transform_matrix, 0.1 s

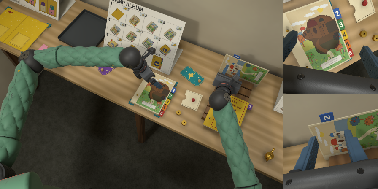R 982 -370 184, 97 2 -24, 2 -100 -1, 46. L 791 -63 154, 28 -39 -88, -55 -81 18, 110. Base. Camera 229 -347 1193, 39 25 -89, 49 -87 -3
right matrix: 0.243 0.019 0.970 0.982 -0.003 -1.000 0.021 -0.370 0.970 -0.008 -0.242 0.184; gripper: 0.046
left matrix: 0.786 -0.552 0.279 0.791 -0.434 -0.814 -0.386 -0.063 0.440 0.182 -0.879 0.154; gripper: 0.110
base: 0.000 0.000 0.000

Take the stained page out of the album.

right matrix: 0.242 0.020 0.970 0.982 -0.002 -1.000 0.021 -0.370 0.970 -0.007 -0.242 0.184
left matrix: 0.793 -0.525 0.309 0.794 -0.437 -0.844 -0.312 -0.073 0.425 0.113 -0.898 0.149
